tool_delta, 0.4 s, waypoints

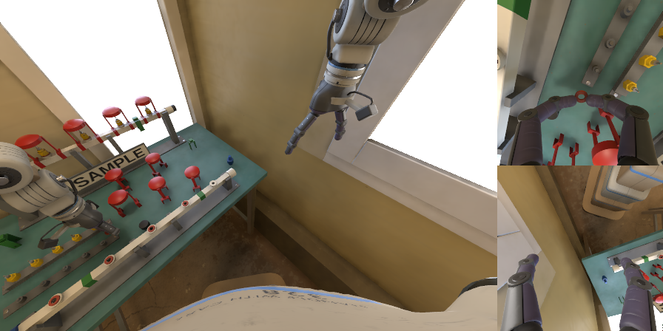R 167 272 317, 0 100 0, -93 0 -36, 126, tips 0 -74 146, 0 74 147. L -431 525 186, 0 100 0, -96 0 29, 12, tips 0 17 130, 0 -12 131. Base. Camera 584, 0 75 66, 100 0 0

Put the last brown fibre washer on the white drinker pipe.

R500499500500500500500i500500500 L430431470500500516488t500495497i500509496 B500500500
